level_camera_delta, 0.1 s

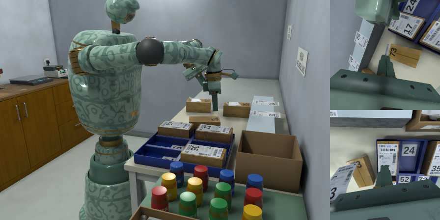R 203 314 1020, 9 100 -1, -13 0 -99, 0. L 187 256 1156, 52 81 -26, -83 55 8, 0. Base. Camera 475, -1 30 95, 100 2 0

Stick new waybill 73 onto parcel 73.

R500500500 L500503500500500500501 B500500500
